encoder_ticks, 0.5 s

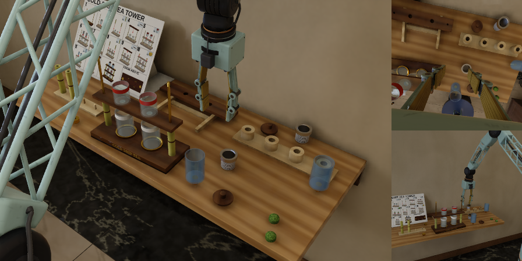R joints 3 44 102 0 31 9, 826 -39 200, 5 0 -100, -20 -98 -1, 76. Torso joints 162. Base. Camera -164 -387 957, 72 30 -63, 39 -92 0
2080,2550,3213,2050,2400,2146,76,162,0,0,2048

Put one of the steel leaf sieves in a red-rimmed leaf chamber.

2122,2617,3228,2046,2343,2111,76,162,0,0,2048
